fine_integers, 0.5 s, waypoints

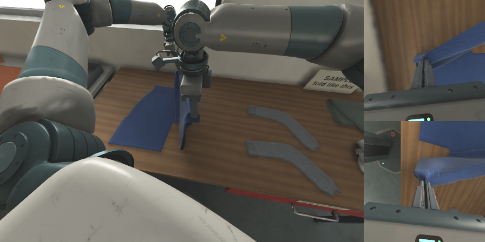R 393 163 1071, 3 -8 -100, 93 38 0, 5. L 695 415 981, 9 -21 -97, -93 -38 0, 3. Base. Head 32 54. Camera 118 43 1434, 50 31 -81, 53 -85 0
39345,16339,107130,17120,25445,-788,492,69492,41460,98150,24931,-16755,2887,326,0,0,0,5585,9411

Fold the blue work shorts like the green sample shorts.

39977,12832,107138,17303,25378,-926,0,70597,37425,98186,24785,-16955,2868,498,-337,2283,166,5575,9411
